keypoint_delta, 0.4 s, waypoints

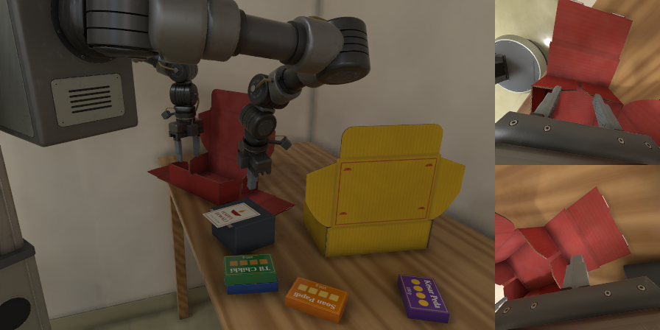R 13 401 956, -6 95 30, 43 30 -85, 0. L -203 392 1190, 1 100 0, 69 -1 73, 60. Base. Camera 475, 0 34 94, 100 0 0

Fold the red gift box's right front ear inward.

R555523466544510476561499475 L500511502501501502495499495 B500500500
